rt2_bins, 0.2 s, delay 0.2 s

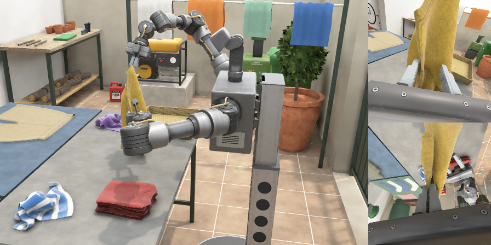R 538 -56 465, 22 52 -83, -97 11 -19, 3. L 498 39 282, 43 -90 -12, -90 -43 -1, 45. Base. Camera -21 1690 923, 16 -92 -37, -98 -18 1

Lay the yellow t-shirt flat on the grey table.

0 128 128 128 128 128 128 255 128 128 128 128 128 128 157 128 128 128
